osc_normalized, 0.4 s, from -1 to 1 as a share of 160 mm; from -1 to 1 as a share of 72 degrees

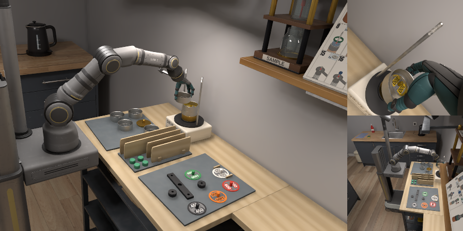R 654 8 1050, -1 0 -100, 100 3 -1, 71, tips 13 -1 104, 20 83 105, 4 82 105. Base. Camera -255 -1155 1663, 54 72 -44, 82 -56 8

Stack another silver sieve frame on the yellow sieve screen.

[0.147, -0.047, -0.068, 0.004, 0.002, -0.014, -0.39, 0.000, 0.000, 0.000, 0.000, 0.000, 0.000, 0.000, 0.000, 0.000, 0.000, 0.000, 0.000]
